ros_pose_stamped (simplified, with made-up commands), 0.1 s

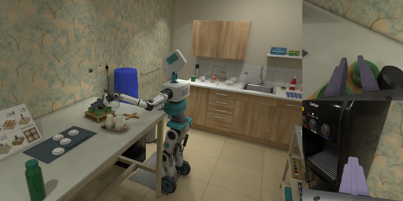R 487 -270 776, 72 64 -28, 67 -75 0, 0. L 455 833 1197, 78 45 -44, 61 -73 33, 24. Base. Camera -999 2051 1920, 52 -78 -34, -83 -56 2
right_pose: {position: {x: 0.4872, y: -0.2702, z: 0.7762}, orientation: {x: -0.747, y: -0.284, z: -0.562, w: 0.215}}
right_gripper: {position: 0.0000}
left_pose: {position: {x: 0.4546, y: 0.8331, z: 1.1973}, orientation: {x: -0.766, y: -0.368, z: -0.526, w: 0.039}}
left_gripper: {position: 0.0244}
base: {forward: 0.0000, left: 0.0000, turn_left: 0.000}

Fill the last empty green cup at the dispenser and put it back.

right_pose: {position: {x: 0.4873, y: -0.2702, z: 0.7761}, orientation: {x: -0.747, y: -0.284, z: -0.562, w: 0.215}}
right_gripper: {position: 0.0003}
left_pose: {position: {x: 0.4546, y: 0.8333, z: 1.1968}, orientation: {x: -0.766, y: -0.368, z: -0.525, w: 0.040}}
